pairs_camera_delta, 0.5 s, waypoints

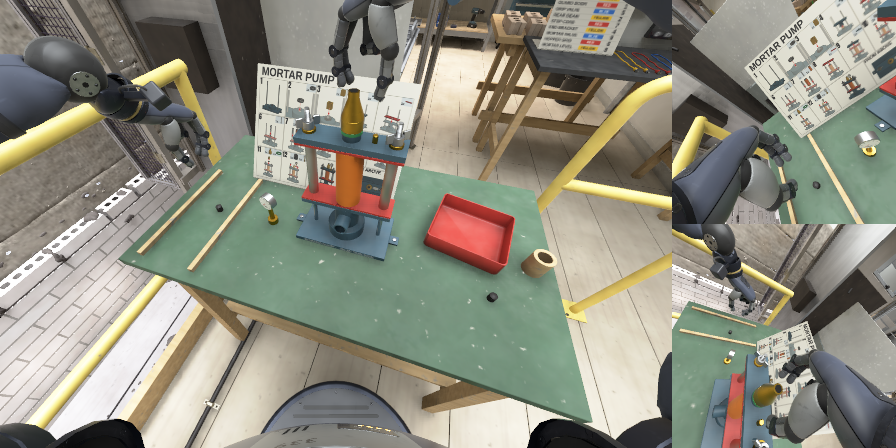R 38 -206 367, 0 64 77, -67 -58 47, 54, tips 15 12 124, 24 81 125, 6 81 125, -10 41 63, -22 39 56. L -299 -144 533, 0 64 77, -28 74 -62, 25, tips 15 -27 124, 23 -67 125, 6 -68 125, -10 -40 65, -21 -39 59. Base. Camera 1262, 0 -64 -77

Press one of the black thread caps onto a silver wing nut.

R: position x=+95 y=+44 z=-29 rotation rx=-0.5 ry=+2.5 rz=+2.1 grip=+1 thumb thumb_x=+0 thumb_y=+0 thumb_z=+0 index index_x=+0 index_y=+0 index_z=+0 middle middle_x=+0 middle_y=+0 middle_z=+0 ring ring_x=+0 ring_y=+0 ring_z=+2 little little_x=+1 little_y=+0 little_z=+2 | L: position x=-10 y=+49 z=+75 rotation rx=+0.3 ry=-20.9 rz=-25.5 grip=+7 thumb thumb_x=+0 thumb_y=+5 thumb_z=+1 index index_x=+0 index_y=-3 index_z=+1 middle middle_x=+0 middle_y=-2 middle_z=+1 ring ring_x=+0 ring_y=+0 ring_z=+2 little little_x=+0 little_y=+0 little_z=+1 | base forward=+0 left=+0 turn_left=+0.0
